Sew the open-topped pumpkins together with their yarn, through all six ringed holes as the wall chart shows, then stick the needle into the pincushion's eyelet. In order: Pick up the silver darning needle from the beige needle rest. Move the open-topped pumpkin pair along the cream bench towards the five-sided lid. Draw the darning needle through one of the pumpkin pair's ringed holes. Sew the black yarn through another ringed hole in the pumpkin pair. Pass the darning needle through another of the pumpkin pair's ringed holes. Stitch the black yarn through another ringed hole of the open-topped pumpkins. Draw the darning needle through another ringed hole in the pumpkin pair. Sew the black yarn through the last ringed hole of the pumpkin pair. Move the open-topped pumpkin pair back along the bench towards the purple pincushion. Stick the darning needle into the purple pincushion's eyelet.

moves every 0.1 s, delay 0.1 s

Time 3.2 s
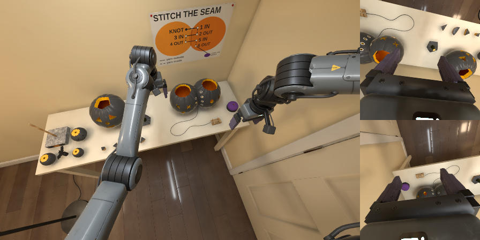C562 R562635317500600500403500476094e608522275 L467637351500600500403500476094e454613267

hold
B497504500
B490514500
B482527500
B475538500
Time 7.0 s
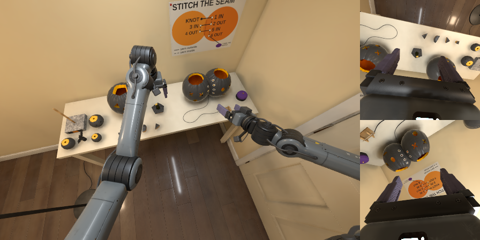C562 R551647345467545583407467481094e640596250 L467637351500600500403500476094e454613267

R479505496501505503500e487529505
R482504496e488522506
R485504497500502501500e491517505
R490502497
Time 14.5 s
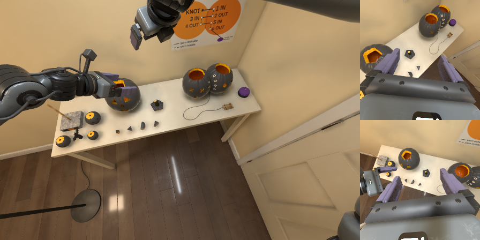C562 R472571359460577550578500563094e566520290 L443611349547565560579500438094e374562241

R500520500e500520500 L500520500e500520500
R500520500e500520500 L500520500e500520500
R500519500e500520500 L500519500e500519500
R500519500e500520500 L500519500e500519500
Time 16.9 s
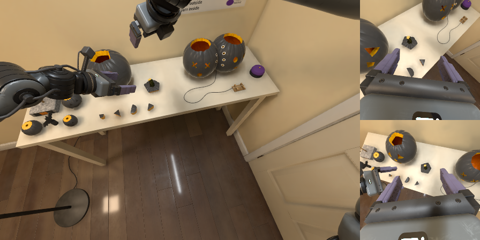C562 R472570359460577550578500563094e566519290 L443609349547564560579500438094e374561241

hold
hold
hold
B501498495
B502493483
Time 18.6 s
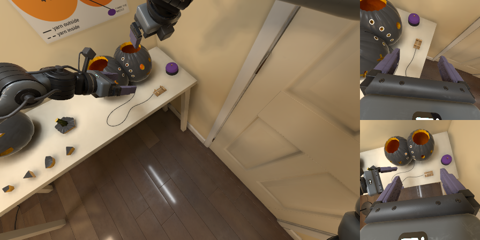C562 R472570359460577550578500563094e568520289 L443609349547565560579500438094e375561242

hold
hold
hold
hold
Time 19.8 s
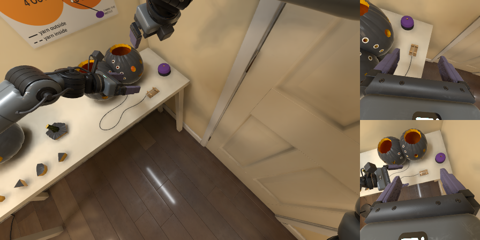C562 R472570359460577550578500563094e566519290 L446621359552563557574500433087e380567250

L509543532502505499460
L506541523502503499460
L503538514501502499468
L501533506
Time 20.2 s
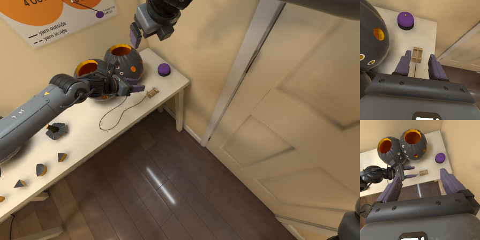C562 R472570359460577550578500563094e566519290 L449639369556561555570500429030e390577259

L500526502
L499517500
L500509499
L500503500
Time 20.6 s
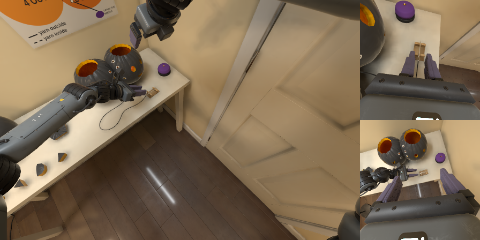C562 R472570359460577550578500563094e566519290 L449647370556561555570500429026e392581260

hold
hold
L501502501
L502506502
L504511504500499500500
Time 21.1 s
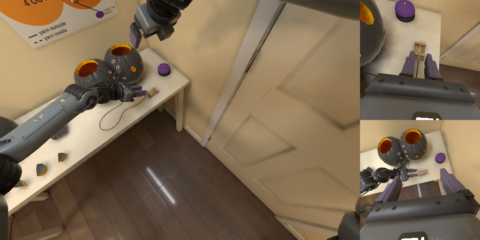C562 R472570359460577550578500563094e566519290 L449648370556561555570500429026e393582260

L506514505
L506516504500499501500
L505515503
L502513503500499500500
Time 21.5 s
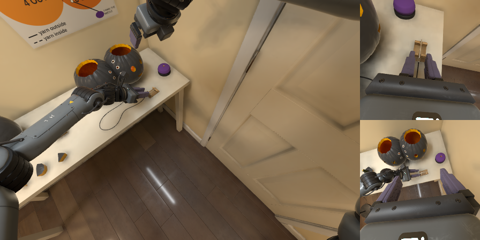C562 R472570359460577550578500563094e566519290 L452654372555562556571500430026e397586263

L501511501
L500508500
L500506500
hold
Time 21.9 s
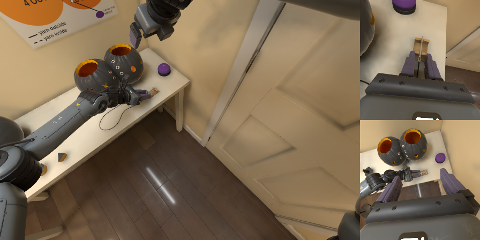C562 R472570359460577550578500563094e566519290 L452658373555562556572500430026e398588263

hold
L499500500500500500474
hold
hold
hold
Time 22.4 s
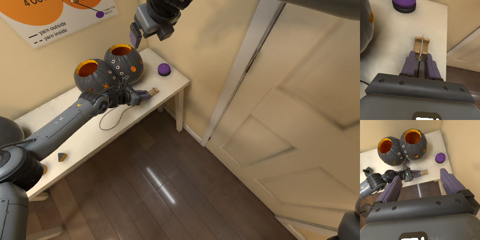C562 R472570359460577550578500563094e566519290 L452659373555562556571500430025e398588263

hold
hold
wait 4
L500497500
L500492500
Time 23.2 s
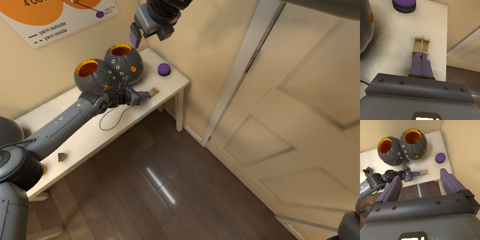C562 R472570359460577550578500563094e566519290 L452659373555562556571500430004e398588263

L500486500
L500481499
L499475495499498498500
L498469488497497495500
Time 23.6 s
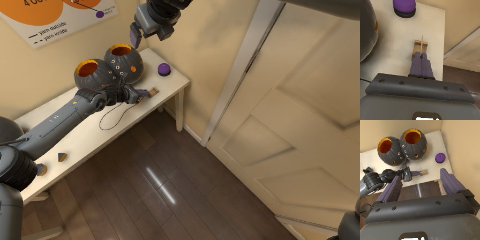C562 R472570359460577550578500563094e566519290 L452651372555561557572500431004e394584261

L495461479494494491500
L493454471492491487500e467483474
L492450467491490485500
L492449465490490484500
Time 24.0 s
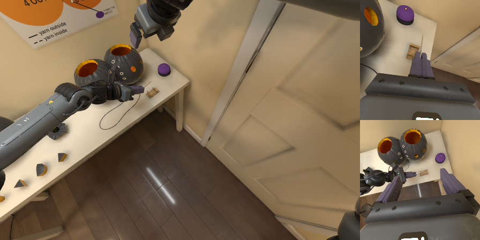C562 R472570359460577550578500563094e566520290 L449634362558558558578482440004e381577250

L492449464490490484500
L492448464490489484500
L492449464490489484500
L492449464490490484500
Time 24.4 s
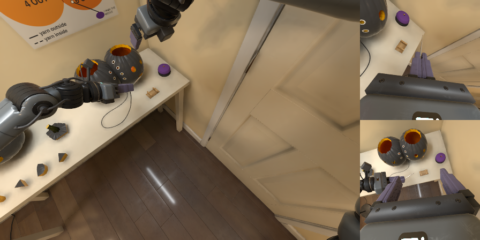C562 R472571359460577550578500563094e566520290 L446614348561553559580458456004e372574238

L492449465490490484500
L492449465490489484500e485488465
L492451466490490484500e489488467
L493455470491491486500e490491471
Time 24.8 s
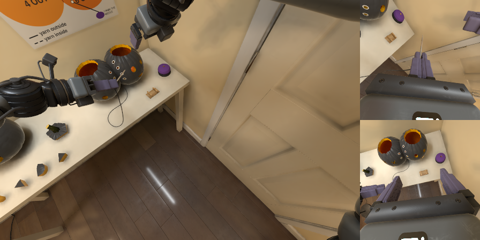C562 R472570359460577550578500563094e566520290 L442588330562546563571432479004e363568218

L495467478494493490500e495492479
L497480487496496493500
L499490494
hold
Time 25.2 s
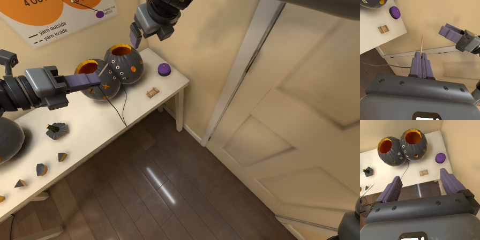C562 R472570359460577550578500563094e566519290 L440575321563543565562422492004e361566212

hold
hold
B500500501
B500499507
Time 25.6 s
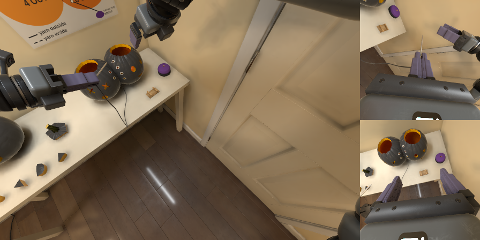C562 R472570359460577550578500563094e566519290 L440575321563543565562422491004e361566212

B500498517
B501496528
B501494538
B501493548
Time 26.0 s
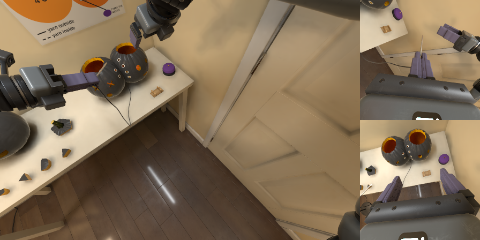C562 R472570359460577550578500563094e565519291 L440575321563543565562422491004e361566210

B501492556
B502491563
B502490568
B502489573
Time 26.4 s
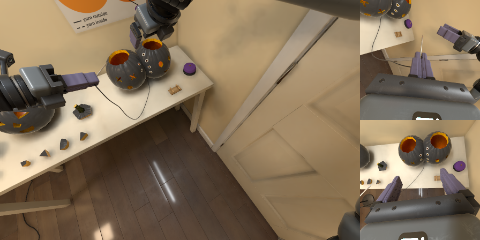C562 R472570359460577550578500563094e564519292 L440575321563543565562422491004e361566208

B502489576
B502489577
B502489575
B502489573
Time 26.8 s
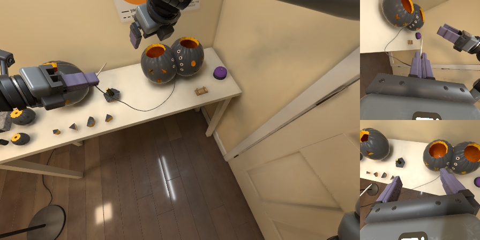C562 R472570359460577550578500563094e566519290 L440575321563543565562422491004e361566212

B502490569
B502491564
B502492557
B502493549
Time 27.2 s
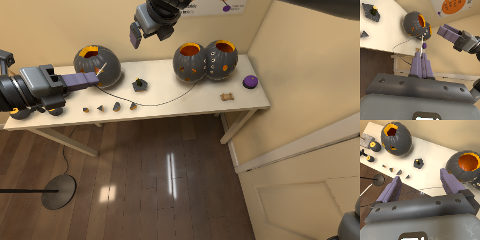C562 R472570359460577550578500563094e565519291 L440575321563543565562422491004e361566209

B501494540
B500496529
B500497518
B500499508
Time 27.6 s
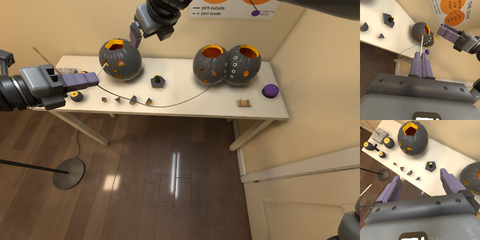C562 R472570359460577550578500563094e566519290 L440575321563543565562422491004e361566211

hold
hold
hold
hold
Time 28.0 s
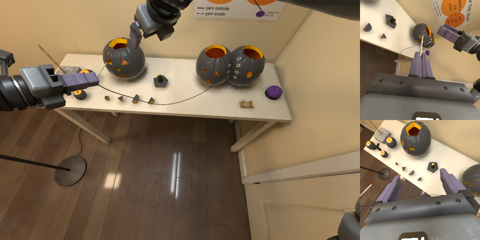C562 R472570359460577550578500563094e566519290 L440575321563543565562422491004e361566212

R509503504499502500500
R519507509498504499500
R533512516497507499500
R545516521497510499500
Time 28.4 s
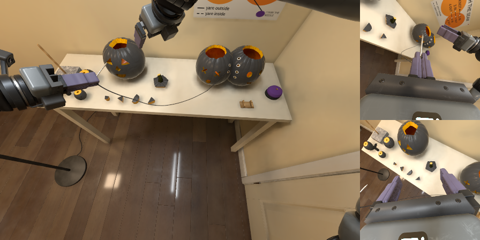C562 R478572362462578550581501559094e570521291 L440575321563543565562422491004e361566212

R552520524496512498500
R554521525495512498500
R555521526495512498500e518508502
R556520526495513498500e515507501
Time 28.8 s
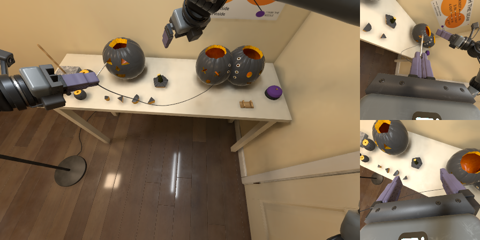C562 R501581373473582550590502544094e579525292 L440575321563543565562422491004e361566212

R556520525495513498500e513510503
R555520525496512498500e511511504
R554520526496512499500e508511504
R555520526496513499500
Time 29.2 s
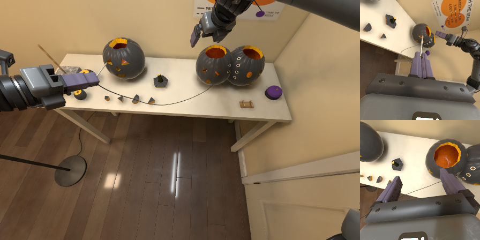C562 R526590384485586548597502526094e584530294 L440575321563543565562422491004e361566212

R555520525495513498500
R554520524495512498500e498520511
R550521523496511498500
R545523522497510498500
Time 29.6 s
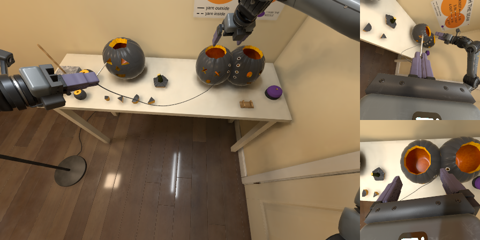C562 R548598394494590544600502509094e584536297 L440575321563543565562422491004e361566212

R531523518498507498500
R518523514499505499500e489522510
R507518509
R503513504
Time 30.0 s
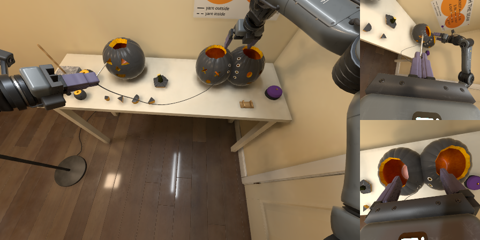C562 R563609403501591541600500497094e579546302 L440575321563543565562422491004e361566212

R501506502
hold
hold
hold
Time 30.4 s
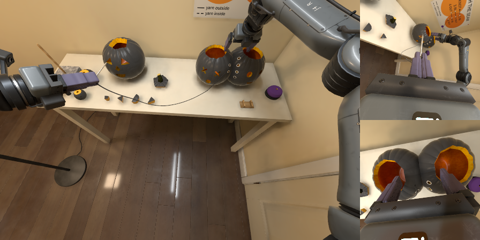C562 R563612404501591541600500497094e579547303 L440575321563543565562422491004e361565212

hold
hold
hold
R499501501
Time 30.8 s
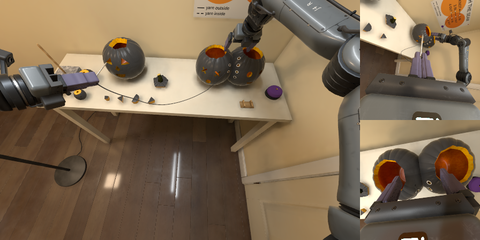C562 R563611404501591541600500497094e579547303 L440575321563543565562422491004e361565212

R499504502499500500500
R500507503
R500509504
R500510505
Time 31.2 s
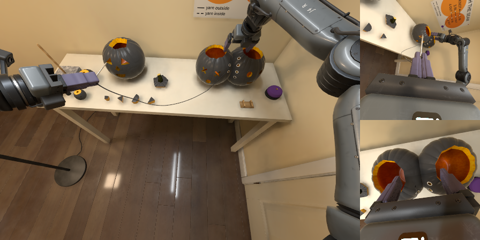C562 R563614405501592540600500497094e576549304 L440575321563543565562422491004e361565212

R500511505
R500511505
R500510505
R500510504
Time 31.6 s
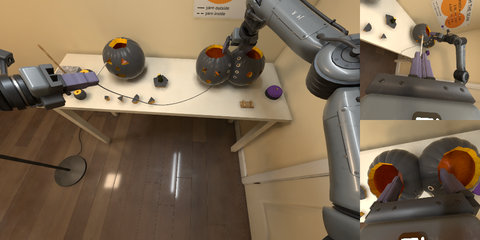C562 R563619407501592540600500497094e573553305 L440575321563543565562422491004e361565212

R500510504
R500508504
R499505503
R500504502
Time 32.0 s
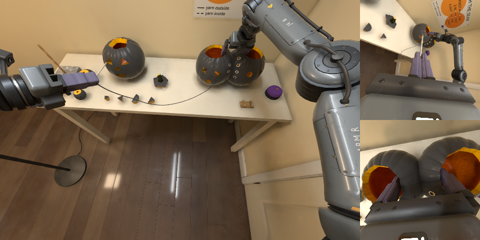C562 R563622409501592540600500497094e570556306 L440575321563543565562422491004e361565212

hold
hold
R500500500500500500460
R500500500500500500460
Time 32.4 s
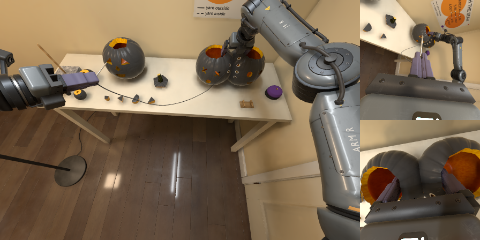C562 R563623409501592540600500497094e570557306 L440575321563543565562422491004e361565212

R500500500500500500460
hold
R499499500500500500460
R499499500500500500490
R499499500500500500490
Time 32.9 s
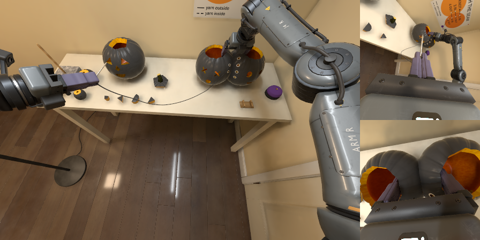C562 R563623409501592540600500497090e570557306 L440575321563543565562422491004e361565212

R499499500500500500490
hold
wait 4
R499498500
R499495500
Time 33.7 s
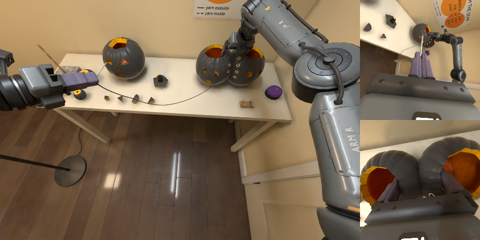C562 R563623409501592540600500497090e570557306 L440575321563543565562422491004e361565212

R499491500
R498487500
R496484499 L498499499
R492481498 L495499498
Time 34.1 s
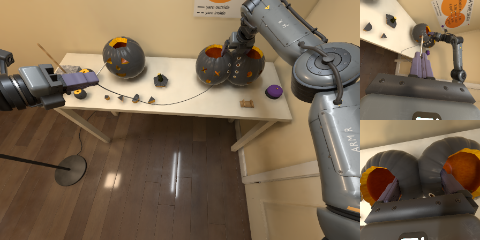C563 R562622408502592539600499497090e569556307 L439574321563543565562422492004e361565212

R485483494 L491499496
R479481487 L488500494
R476484483 L486500492
R475488484 L485500491
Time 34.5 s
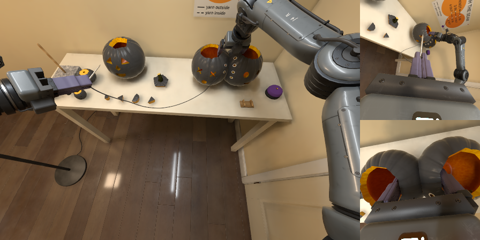C563 R555619403503592540600499496090e574551305 L435575318563543565562422492004e360566208

R475492485501500501500 L485500491
R474491484 L485500491
R474491484 L485499492
R474492484500499501500 L485499492
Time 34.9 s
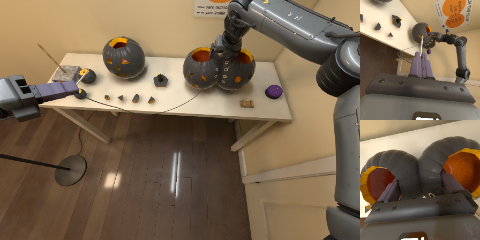C563 R542618394502592540600500496090e578548304 L427575313563543565562422492004e359567199

R474492484 L485500491
R474492484 L485500491
R474492484 L485499491
R474491484500500500500 L485499492
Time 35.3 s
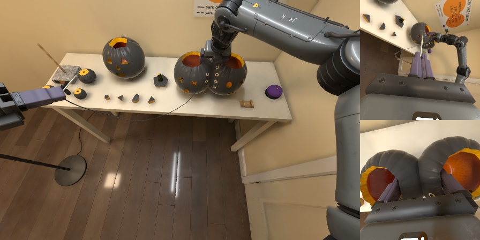C563 R532619387502592540600500495090e577547303 L421575308563543565562422492004e359568193

R475492484e491494500 L485499492
R476493485e492494500 L486499492
R481495489e493496500 L489500494
R487498493e495498500 L492500496
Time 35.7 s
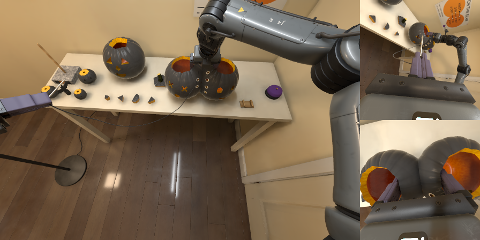C563 R520619379502592539600500495090e572546304 L414575304563543565562422492004e359568186

R495500497501500500500e498500501 L496500499
R499500499e499500501
R500499501e499500501
R500498501e499500501
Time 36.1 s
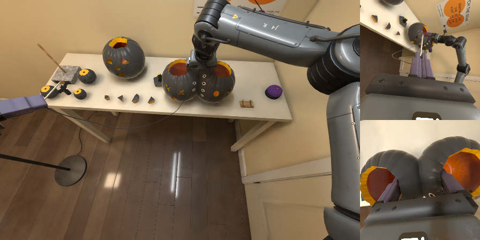C563 R519622378502592540600500495090e572547304 L413575303563543565562422492004e359568185

R500497501e499499501
R500496501e500498500
Re500499500
R500501502501500500510
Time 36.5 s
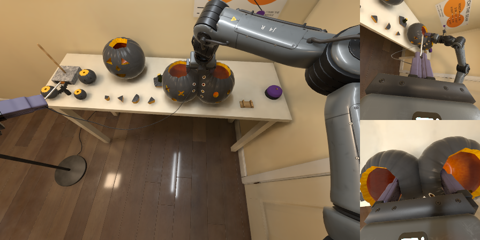C562 R519623378502592539600500495090e572547304 L413575303563543565562422492004e359568185

L500499501
hold
R501502499
hold
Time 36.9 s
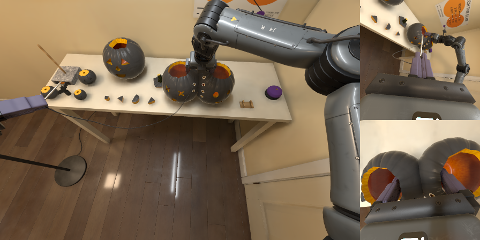C562 R518623379502592540600500495094e572548304 L413575303563543565562422491004e359568185

hold
hold
hold
hold
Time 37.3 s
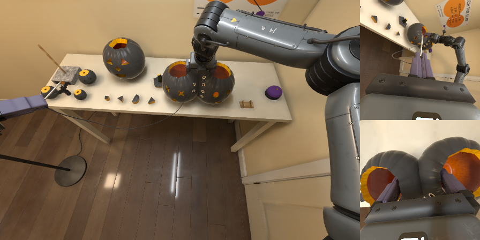C562 R519623378502591540600500495094e572548304 L413575303563543565562422491004e359568185

hold
R500498499 L509501504497499498500
R500494498 L519503509494498496500
R500487498 L533506517490496494500
